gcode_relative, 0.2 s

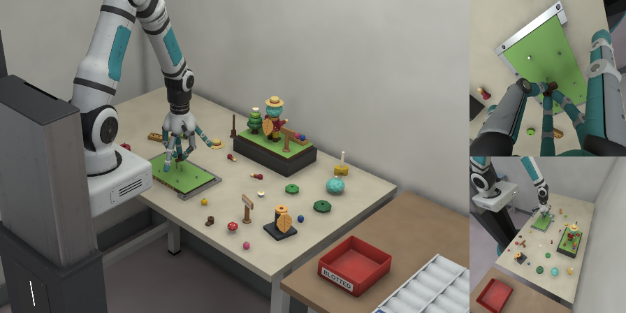R 460 107 81, -1 0 -100, -7 100 0, 14, tips 0 -14 146, 100 -33 140, 9 12 147, -9 12 147, -100 -33 140. Base. Camera -803 -1252 1176, 64 57 -51, 67 -74 2

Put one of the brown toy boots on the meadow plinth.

G91 G1 X0.0 Y0.6 Z-1.6 A0.0 B0.1 C0.3 S0.0
